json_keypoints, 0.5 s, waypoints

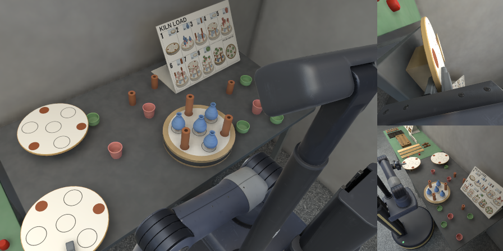R 258 515 72, 97 -25 0, 0 0 100, 8. Base. Camera -151 501 974, 48 -44 -75, -61 -79 7
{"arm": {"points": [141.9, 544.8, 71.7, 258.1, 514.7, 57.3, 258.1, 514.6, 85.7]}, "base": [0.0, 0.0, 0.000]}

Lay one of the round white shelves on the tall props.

{"arm": {"points": [148.3, 527.1, 124.2, 263.8, 494.8, 114.2, 263.8, 494.8, 134.2]}, "base": [0.0, 0.2, 0.000]}
